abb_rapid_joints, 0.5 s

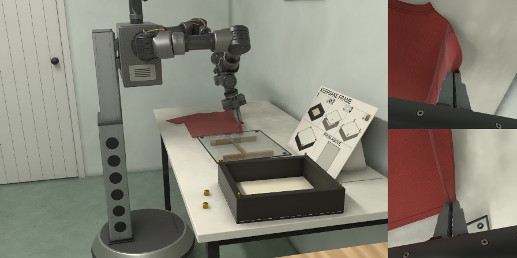R joints 95 14 -125 108 -57 -20 -87, 508 -136 63, 26 -1 -97, 96 -3 26, 4. L joints 96 22 -110 105 -68 -15 80, 547 159 130, 26 -1 -96, 96 -3 26, 2. Torso joints 773. Base. Camera -115 -2042 639, 19 94 -29, 98 -21 -4
T_ROB_R: MoveAbsJ [94.9,13.9,-124.8,107.8,-57.3,-20.3,-87.0], vmax, fine, tool0;
T_ROB_R: g_MoveTo 3.9;
T_ROB_L: MoveAbsJ [95.7,22.4,-110.3,105.4,-68.4,-14.7,79.9], vmax, fine, tool0;
T_ROB_L: g_MoveTo 2.1;
Set_torso [773.1];
Set_base [0.0,0.0,0.0];

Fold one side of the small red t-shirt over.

T_ROB_R: MoveAbsJ [93.5,11.2,-127.5,115.4,-60.6,-35.8,-76.2], vmax, fine, tool0;
T_ROB_R: g_MoveTo 2.9;
T_ROB_L: MoveAbsJ [96.5,19.9,-117.8,126.1,-70.7,-33.7,102.7], vmax, fine, tool0;
T_ROB_L: g_MoveTo 3.0;
